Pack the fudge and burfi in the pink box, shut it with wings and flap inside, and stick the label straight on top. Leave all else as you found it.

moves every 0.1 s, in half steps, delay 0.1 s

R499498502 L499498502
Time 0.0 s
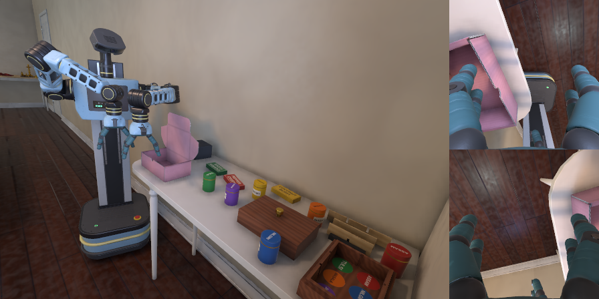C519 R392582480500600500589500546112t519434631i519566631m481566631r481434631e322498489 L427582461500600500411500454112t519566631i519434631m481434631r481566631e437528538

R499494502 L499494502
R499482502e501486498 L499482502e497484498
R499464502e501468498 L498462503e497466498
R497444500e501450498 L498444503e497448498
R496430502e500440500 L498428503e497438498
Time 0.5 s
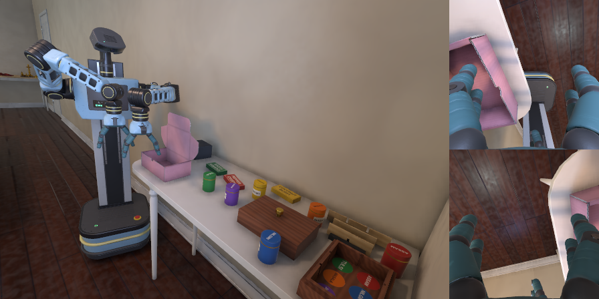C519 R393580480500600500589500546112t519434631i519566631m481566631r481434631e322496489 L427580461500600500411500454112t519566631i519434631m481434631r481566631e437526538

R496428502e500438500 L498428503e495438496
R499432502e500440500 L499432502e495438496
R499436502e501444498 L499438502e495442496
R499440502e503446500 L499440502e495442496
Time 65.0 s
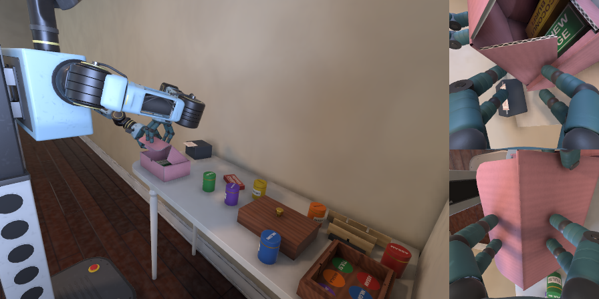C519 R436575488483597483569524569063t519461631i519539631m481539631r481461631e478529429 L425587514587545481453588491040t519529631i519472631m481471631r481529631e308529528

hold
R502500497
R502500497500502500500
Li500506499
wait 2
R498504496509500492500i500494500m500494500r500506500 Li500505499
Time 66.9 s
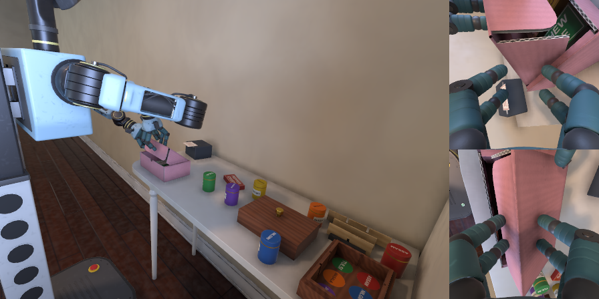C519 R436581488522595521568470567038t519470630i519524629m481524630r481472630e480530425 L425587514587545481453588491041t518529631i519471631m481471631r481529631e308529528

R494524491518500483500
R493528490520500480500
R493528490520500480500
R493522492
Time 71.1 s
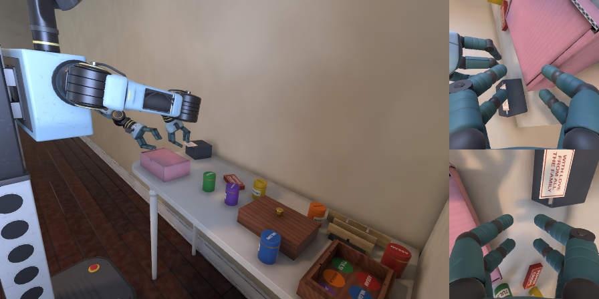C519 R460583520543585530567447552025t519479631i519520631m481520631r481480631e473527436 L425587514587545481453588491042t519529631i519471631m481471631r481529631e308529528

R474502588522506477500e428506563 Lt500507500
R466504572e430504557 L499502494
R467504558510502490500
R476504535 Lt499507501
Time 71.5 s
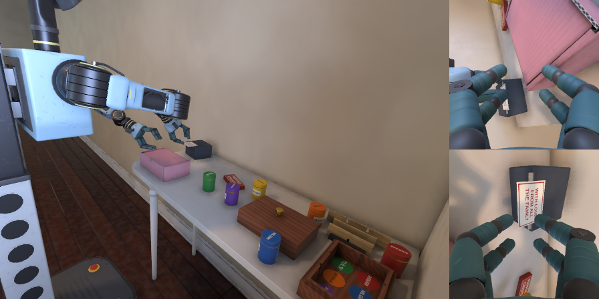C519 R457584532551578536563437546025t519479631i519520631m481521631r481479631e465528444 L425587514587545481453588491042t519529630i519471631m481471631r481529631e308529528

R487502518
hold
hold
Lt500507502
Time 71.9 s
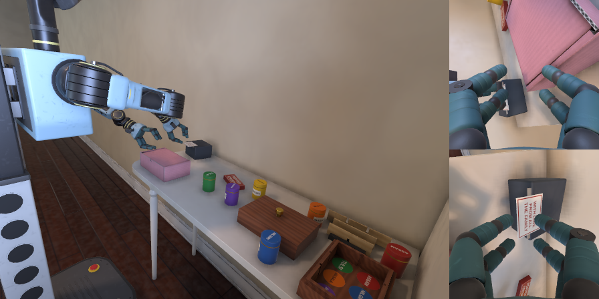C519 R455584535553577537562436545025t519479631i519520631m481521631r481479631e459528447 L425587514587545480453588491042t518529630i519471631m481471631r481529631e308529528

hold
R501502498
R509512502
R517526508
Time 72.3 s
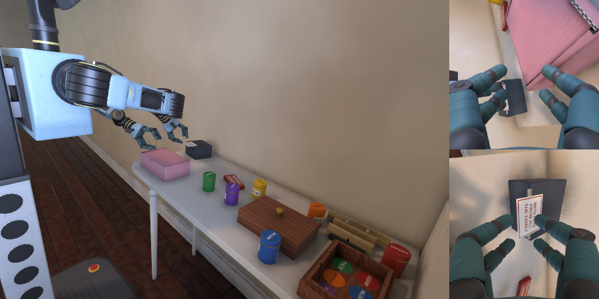C519 R455584535552577537562436545025t519479631i519520631m481521631r481479631e459528447 L425587514587545480453588491042t518529632i519471631m481471631r481529631e308529528

R522534511500498500500
R525538514
R525534514
R523530512 Lt500507500
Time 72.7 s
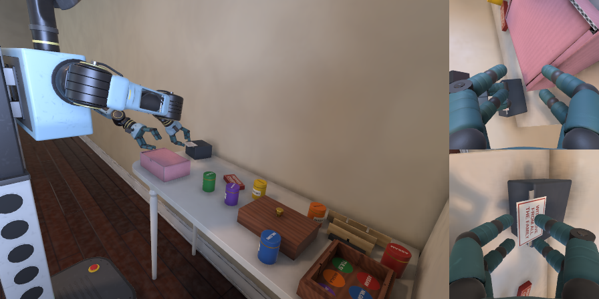C519 R458589537552577537562436545025t519479631i519520631m481521631r481479631e458530447 L425587514587545480453588491042t518529632i519471631m481471631r481529631e308529528

R524520515
R524512515
R519506512
R512502504
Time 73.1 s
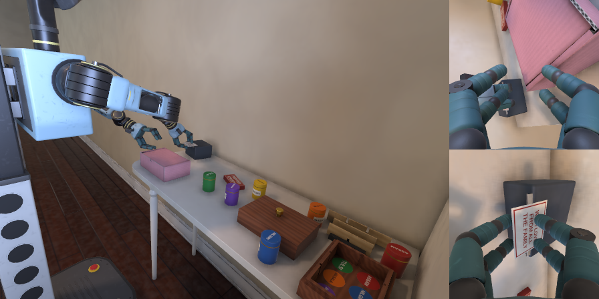C519 R462593540552577537562436546025t519479631i519520631m481521631r481479631e455532448 L425587514587545480453588491042t518529631i519471631m481471631r481529631e308529528

hold
hold
hold
R500494497t500505500i500496500m500495500r500505500 Lt501507501
R500490497503500500500
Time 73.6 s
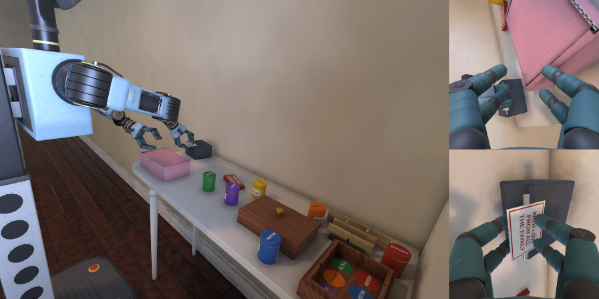C519 R463593541552577537562436545025t519479631i519520631m481521631r481479631e455532448 L425587514587545480453588491042t518529631i519471631m481471631r481529631e308529528

R498486496t500505500m500495500r500505500
R496488492t500505500i500496501m500495500r500505500
R494490491t500505500i500496501m500495500r500505500 Lt500507501
R492492491t500505500i500496500m500495500r500505500
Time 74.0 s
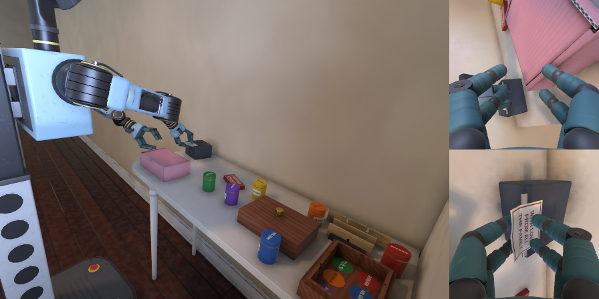C519 R462591540552576538562435545015t519485631i519516631m481515631r481485631e456532448 L425587514587545480453588491042t519529631i519471631m481471631r481529631e308529528

R493494492t500505500i500494500m500495500r500506500
R495496494t500505500i500494500m500495500r500506500 Lt499507501
R496498495t500505500i500495500m500495500r500506500
Rt500504500i500494500m500495500
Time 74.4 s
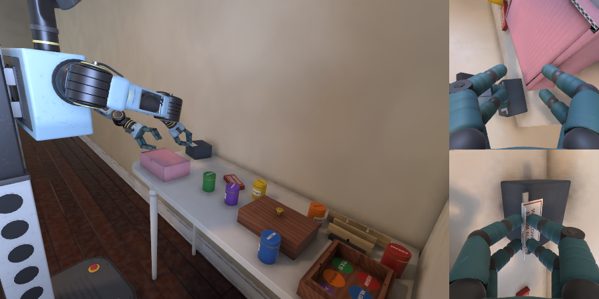C519 R461591539552576538562435545003t519492631i519510631m481509631r481491631e457532448 L425587514587545480453588491042t519529631i519471631m481471631r481529631e308529528

Rt500502499i500496498m500496498r500504498
Rt500507496i500489494m500489494r500511494
Rt500511494i500483491m500483491r500518490
Rt500512493i500482490m500482490r500520489
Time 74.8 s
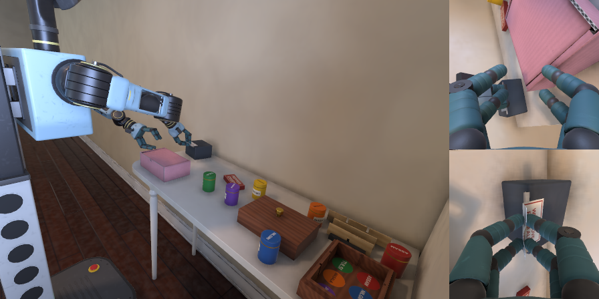C519 R461591539552576538562435545000t519493631i519507631m481507631r481493632e457532448 L425587514587545480453588491042t518529631i519471631m481471631r481529631e308529528

Ri500483491
R496500495m500484491
R493500492
R490502490t500511495 Lt500506501
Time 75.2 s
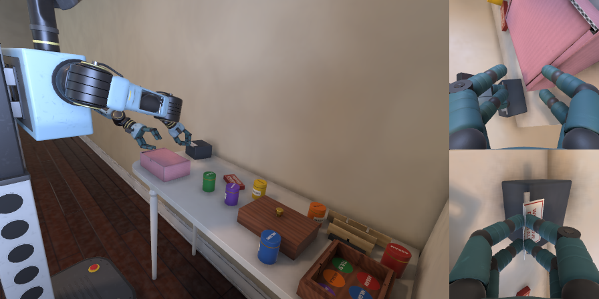C519 R461591539552576538562435545000t519495630i519506630m481505630r481494631e457532448 L425587514587545480453588491042t518529631i519471631m481471631r481529631e308529528

R490502490
hold
R490498490 Lt500507501
R490490490
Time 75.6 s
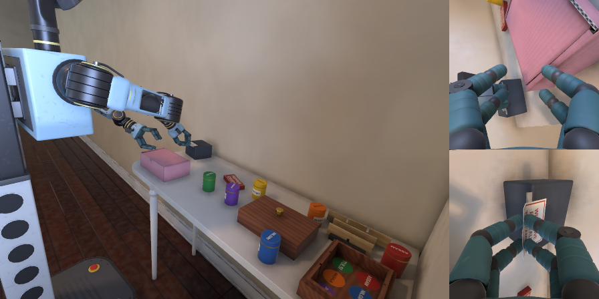C519 R461591539553576538562435544000t519495630i519506630m481506630r481495631e457532447 L425587514587545480452587491041t519529631i519471631m481471631r481529631e308528528

R488482489e506490499
Re506488499
R490482490
hold
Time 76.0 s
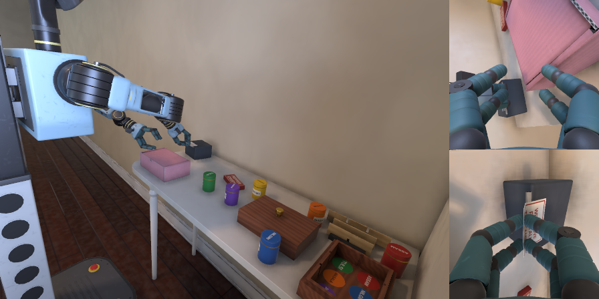C519 R460591538552576538562435545000t519495630i519506630m481506630r481495631e458531447 L425587514587545480452587490041t519529631i519471631m481471631r481529631e308528528

Lt500507500
hold
R501500498
R498496496
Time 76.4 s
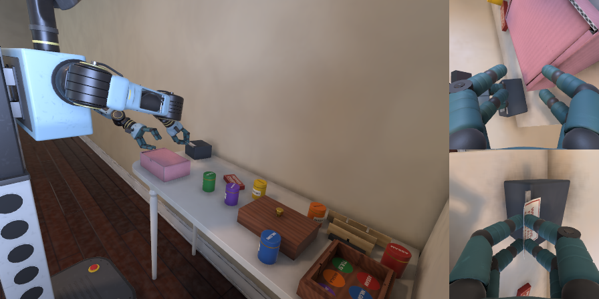C519 R459589538552576538562435545000t519495630i519506630m481506630r481495631e458530447 L425587514587545480453588491042t519529631i519471631m481471631r481529631e308529528

R492478491
R487460480
R499454454501496498500 Lt500506501
R514456425502492497500
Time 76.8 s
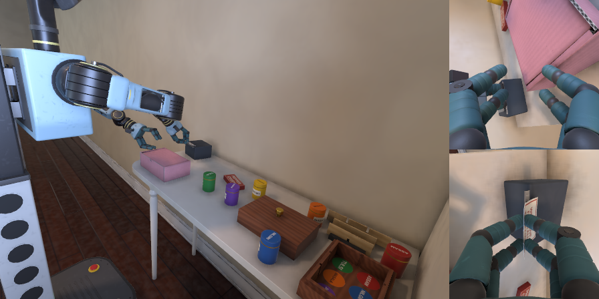C519 R458587537552576538562435545000t519495630i519506630m481506630r481495631e459530447 L425587514587545480453588491042t519529631i519471631m481471631r481529631e308529528

R529466392504486495500e602480414
R529476367504482495500e607476397
R508484359504482495500
R479494362502486497500
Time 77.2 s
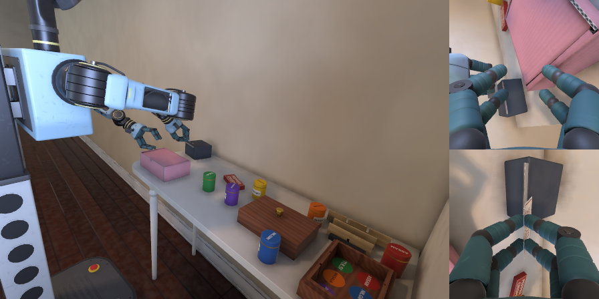C519 R461581524551574543557433547000t519495630i519506630m481506630r481495631e473527436 L425587514587545480453588491042t519529631i519471631m481471631r481529631e308529528

R446500372502488497500
R426502385e519510464 Lt500506501
R419504397500492497500e508510483
R421506408500494497500e500510497
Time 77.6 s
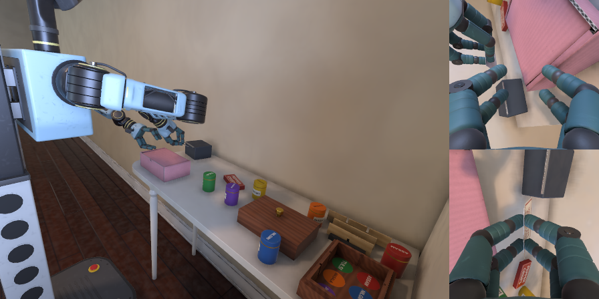C519 R455580504549572549552431550000t519495630i519506630m481506630r481495631e481526425 L425587514587545480453588491042t519529631i519471631m481471631r481529631e308529528

R430508423
R442508437
R461506458
hold
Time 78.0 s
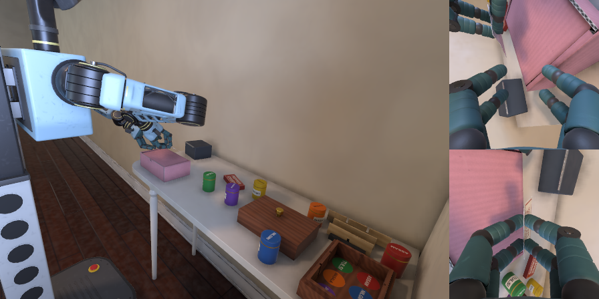C519 R444581492549571550550430551000t519495630i519506630m481506630r481495631e481528424 L425587514587545480453588491042t519529631i519471631m481471631r481529631e308529528

hold
hold
hold
hold
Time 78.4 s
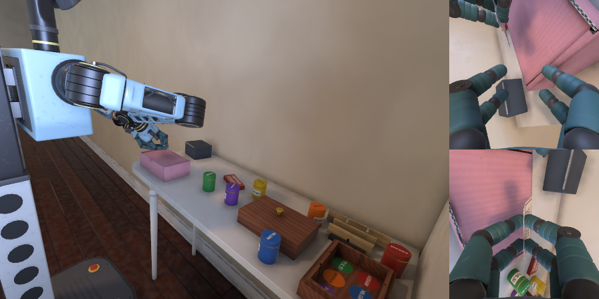C519 R441581489549572550550430551000t519495630i519506630m481506630r481495631e480529425 L425587514587545480453588491042t519529631i519471631m481471631r481529631e308529528

R501514498499500502500
R501528498498500503500
R501536496491500508500 Lt500505501
R498536493486500515500
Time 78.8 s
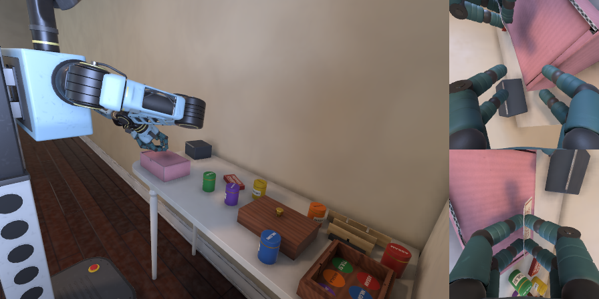C519 R441584489548573549551431552000t519495630i519506630m481506630r481495631e480530425 L425587514587545480453588491042t519529631i519471631m481471631r481529631e308529528

R494534491480498520500
R494530491476500525500
R496522495470500530500e508494489
R501516498464500535500
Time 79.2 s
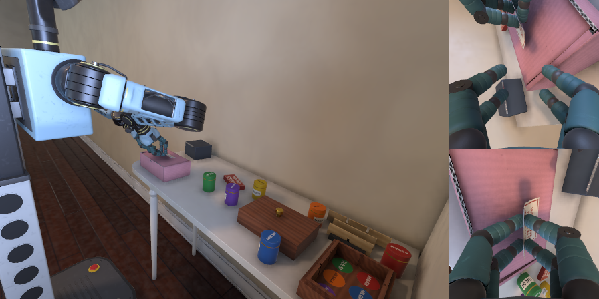C519 R440590488539583539558445560000t519495630i519506630m481506630r481495631e481532423 L425587514587545480453588491041t519529631i519471631m481471631r481529631e308529528

R503508502460500540500
R505504504459500542500
R505500504470500533500
hold
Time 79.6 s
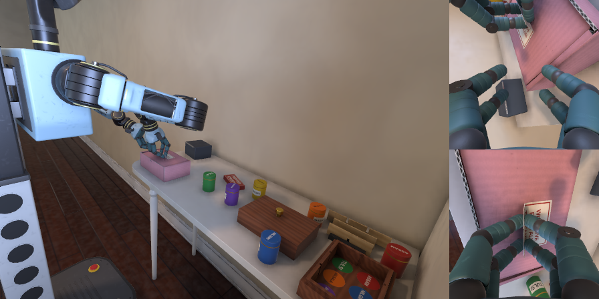C519 R441591488523595522566468568000t519495630i519506630m481506630r481495631e482531422 L425587514587545480453588491041t519529631i519471631m481471631r481529631e308529528

hold
Ri500485492
Lt499506501
hold
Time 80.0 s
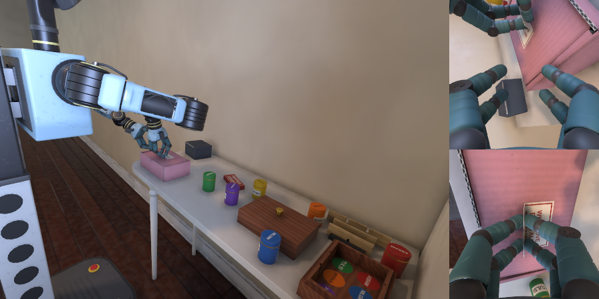C519 R441591488517597518568475569000t519495630i519506630m481506630r481495631e482531422 L425587514587545480452588491041t519529631i519471631m481471631r481529631e308529528

R501500498496500502500t500508496i500488495m500487494r500514493
R504502501484500515500t500503499i500496498m500495498r500505498
R505504504467500530500t500499500i500501500m500501500r500499500
R505502504455500544500t500497500i500503500m500503500r500497500
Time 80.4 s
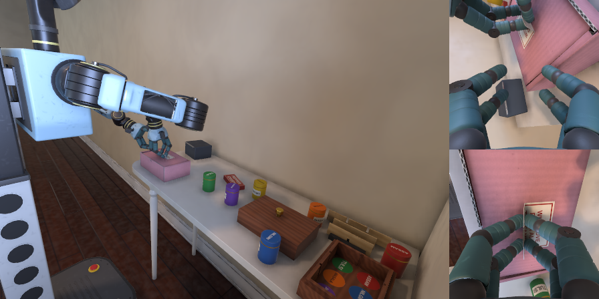C519 R441591489511599511569484571000t519494631i519507631m481507631r481494631e481531422 L425587514587545480453588491042t518529631i519471631m481471631r481529631e308529528

R502502501452500547500t500495500i500505500m500505500r500495500 Lt500506500
R498502496464500538500t500481500i500518500m500518500r500481500
R495504494t500479500i500516500m500515500r500479499
Rt500480499i500518501m500518501r500480498 Lt500506501
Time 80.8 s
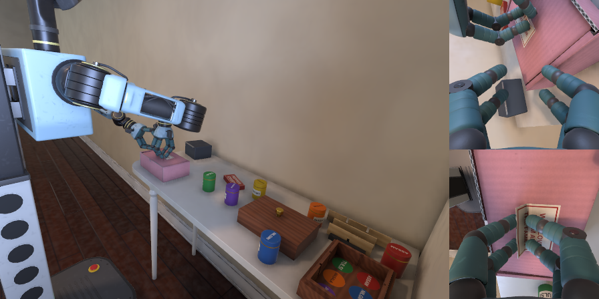C519 R441592488491599490570513571014t519482630i519512628m481511628r481481631e479532425 L425587514587545480452587491042t518529631i519471631m481471631r481529631e308529528

R493502492t500485499i500519503m500519503r500485498
Rt500488500i500520505m500521505
Rt500493501i500513505m500513505r500494500
Rt500508500i500500503m500501503r500506500
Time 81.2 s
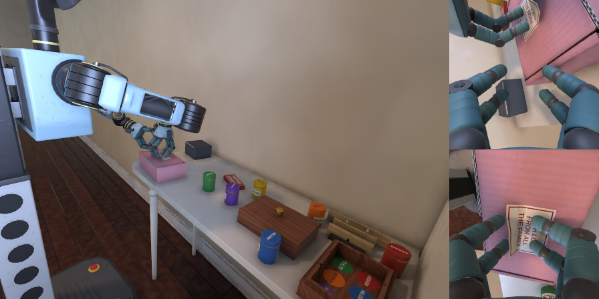C519 R440592488489599490569515571032t519468630i519516627m481515627r481475629e479533425 L425587514587545480453588491042t518530631i519471631m481471631r481529631e308529528

Rt500516498i500491499m500492499r500514497 Lt501505501
Rt500517497i500485496m500487496r500520495
Rt500511498i500489496r500516496
Rt500494503i500514504m500515504r500491504
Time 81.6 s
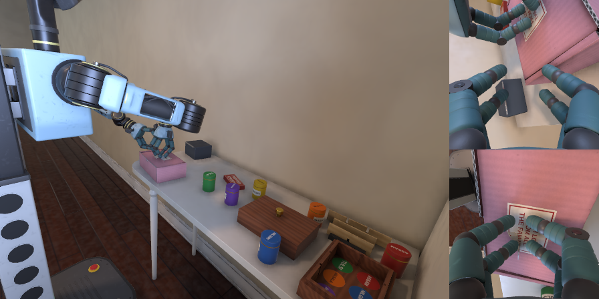C519 R440592488489599489569515571008t519484628i519508627m481508626r481488627e479533425 L425587514587545480453588491042t519529631i519471631m481471631r481529631e308529528

Rr500485505
Rt500492502m500516504r500482505
Ri500511502m500513503r500484504 Lt499504500
R502502497i500511502m500513503r500489502
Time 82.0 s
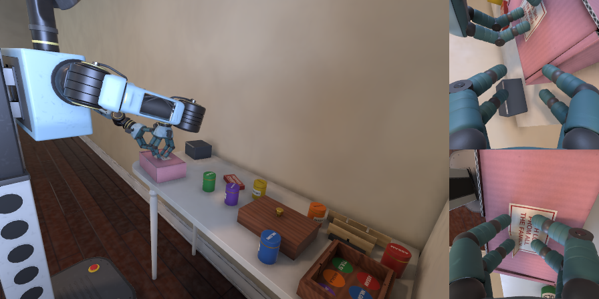C519 R440591488489599489569515571024t519476631i519517629m481517629r481478631e479533425 L425587514587545481453588491042t519529631i519471631m481471631r481529631e308529528

R499490494i500513503m500514503r500491501
R492482487500504500500i500513503m500515503
R479480472500518500500i500512502m500515503r500493500e511492486
R468484459500526500500i500510502m500512502r500497500e513494480
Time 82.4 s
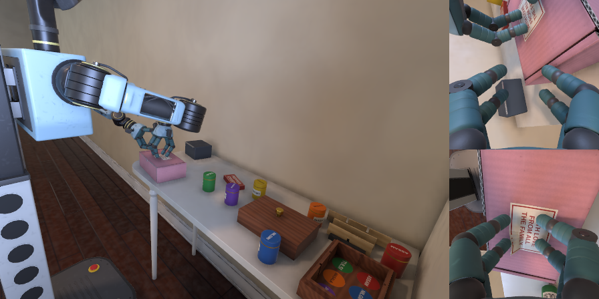C519 R439590487489599490570515570034t519476631i519526631m481526631r481472632e480532425 L425587514587545480452588491041t518529631i519471631m481471631r481529631e308529528

R468494456i500499500m500499500r500504499
R474502461499514502500i500495499m500493499r500506499
R483512470i500494499m500492499
R491516478
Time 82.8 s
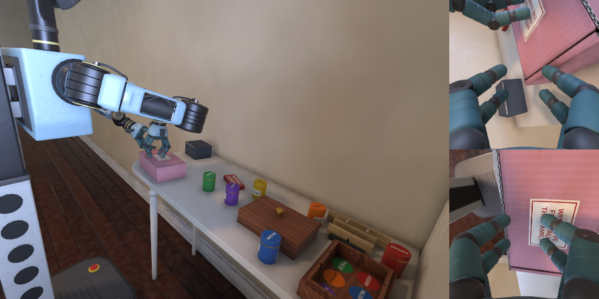C519 R434589481488599491577515562034t519476631i519526631m481527631r481474631e482532421 L425587514587545480453588491042t518529631i519471631m481471631r481529631e308529528

R495518486
R498516493r500501500
Ri500499500
Ri500499500 Lt501504501
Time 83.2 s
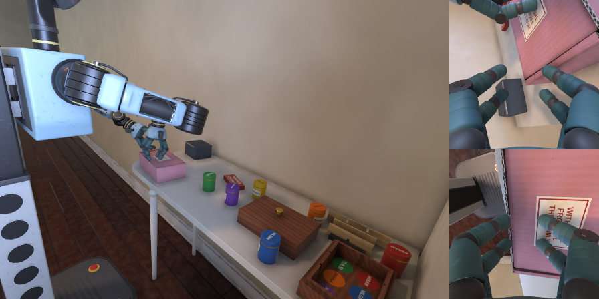C519 R434591480488599491577515562033t519476631i519525631m481524631r481475631e482533420 L425587514587545480453588491042t518529631i519471631m481471631r481529631e308529528

R498510496
hold
Lt500504501
Ri500499501
R498504496
R496492499
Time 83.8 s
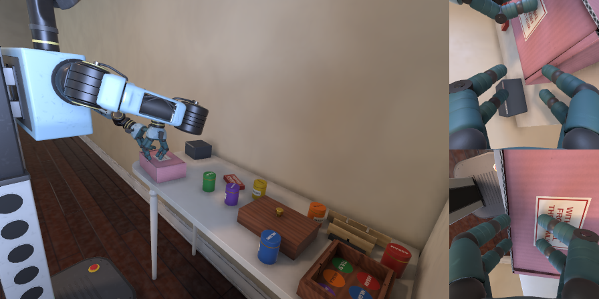C519 R434591480489599491578514562032t519476631i519524631m481524631r481476631e482533420 L425587514587545480453588491042t519529631i519471631m481471631r481529631e308529528

R491486506m500500501
R484492515
R482504521
R485514516i500501500
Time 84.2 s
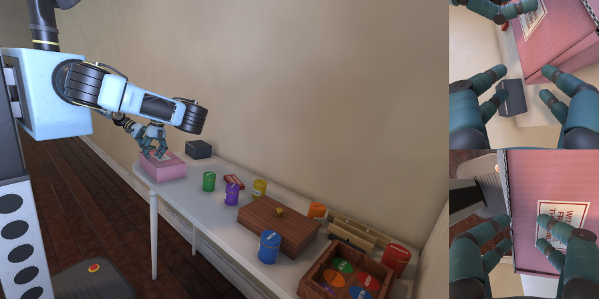C519 R432590481488599491577515562031t519476631i519523631m481524632r481476631e480533423 L425587514587545480452588491042t519529631i519471631m481471631r481529631e308529528

R493512510
R502494507
R514484511m500501500
R529482522i500502500m500502500
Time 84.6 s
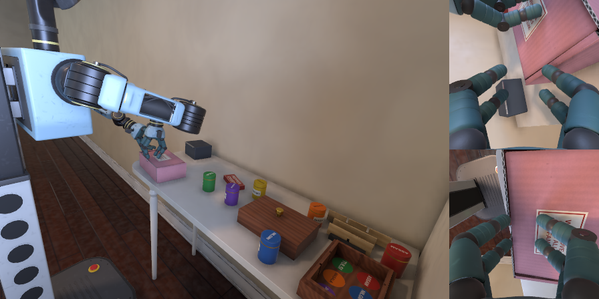C519 R431591483488599490577515562031t519476631i519523631m481523631r481476631e479533424 L425587514587545480453588491042t519529631i519471631m481471631r481529631e308529528

R538488529i500501500m500501500 Lt499504500
R542502531
R537512528
R524518518 Lt500504500
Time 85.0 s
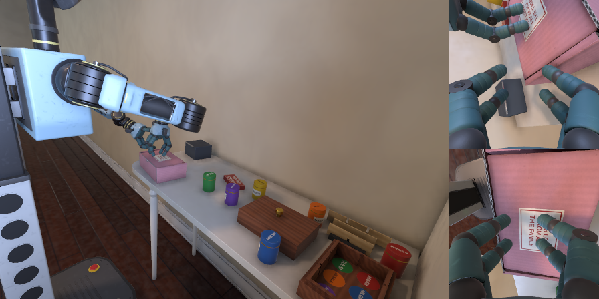C519 R437590488488599490577516562032t519476631i519524631m481524631r481476631e479532425 L425587514587545480452588491042t518529631i519471631m481471631r481529631e308529528

R515514506
R510494497
R511486488
R517492480
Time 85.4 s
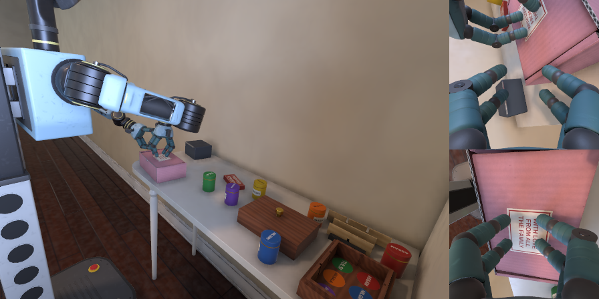C519 R439591489488599490577516562031t519476631i519523631m481523631r481476631e479533425 L425587514587545480453588491042t518529631i519471631m481471631r481529631e308529528

R518504476
R513512480
R508514486
hold
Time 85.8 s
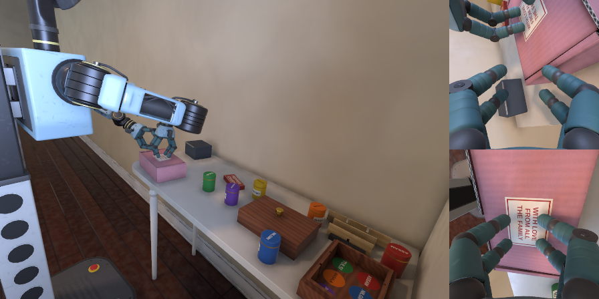C519 R441591486488599491577515562032t519476631i519524631m481524631r481476631e481533422 L425587514587545480453588491042t518529631i519471631m481471631r481529631e308529528

Lt500503501
hold
hold
R502482494t500490500i500511500m500512500r500491500e504486501 L498490503t500513501i500491500m500491500r500509500
R503458492t500486500i500518500m500519500r500486500 L492478507t500515500
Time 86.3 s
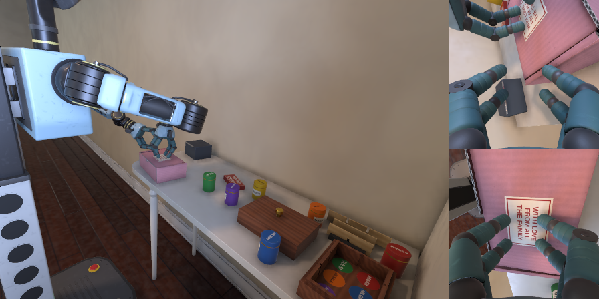C519 R442591486488599491577515562032t519476631i519524631m481523631r481475631e481533422 L425587514587545480453588491042t518529631i519471631m481471631r481529631e308529528

R507438480503500502500i500518500m500519500 L486470512t500516500
R513430462509500504500i500508500m500508500 L482464514t500513499
R523436432520502510500i500501500m500501500 L475458514t500504500
R533442405532504514500i500498500m500497500 L469452514t500495500
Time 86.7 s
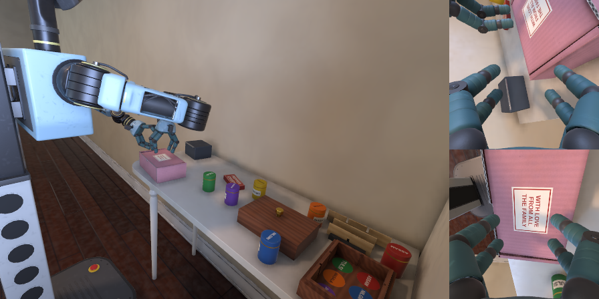C519 R443582483487599494577514562062t519462631i519540631m481541631r481463631e483529419 L423583516587545480452587491066t518545631i519463631m481462631r481537631e305527527

R542446384540504520500 L461448516t500493500
R546448372543504520500 L454442518
R545450369544502521500i500499500 L448440519
R543452375541502518500 L448440519t500499500
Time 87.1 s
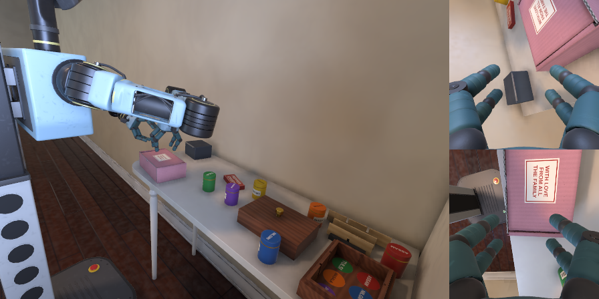C519 R449574467477596514577509563061t519462631i519539631m481538631r481462631e490526393 L417575519587545481452587491060t518539631i519463631m481462631r481538631e298524524

R529466407530502513500 L462456514
R516480445 L477474508
hold
hold
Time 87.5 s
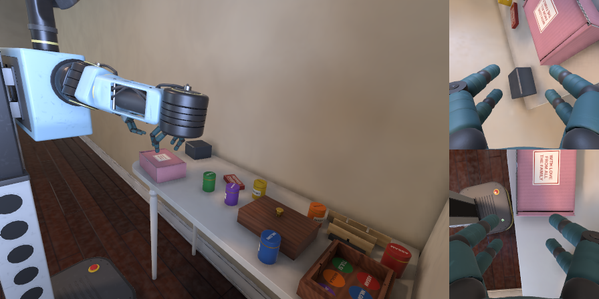C519 R453569454472591530578504563060t519462631i519538631m481538631r481462631e486519364 L411569521587545481453588491060t518538631i519463631m481462631r481538631e291521521

R501498498
hold
hold
hold
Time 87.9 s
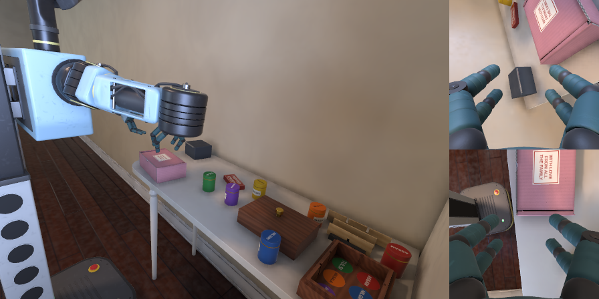C519 R454569453471591530578504563060t519462631i519538631m481538631r481462631e485518362 L411569521587545481453588491060t518538631i519463631m481462631r481538631e291521520

hold
hold
hold
hold
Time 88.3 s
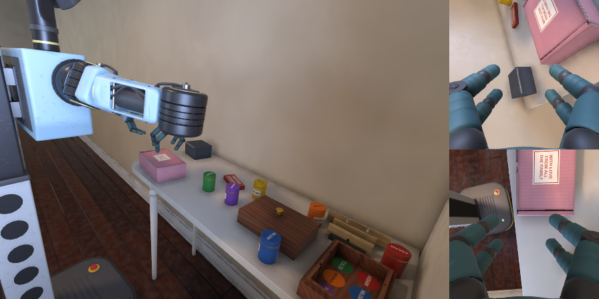C519 R454569453471591530578504563060t519462631i519538631m481538631r481462631e485518362 L411569521587545481453588491060t518538631i519463631m481462631r481538631e291521520

R500500497
hold
hold
hold
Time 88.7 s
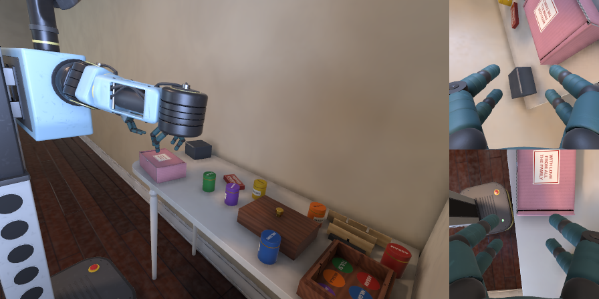C519 R454569453471591530578504563060t519462631i519538631m481538631r481462631e485518362 L411569521587545481453588491060t518538631i519463631m481462631r481538631e291521520

done
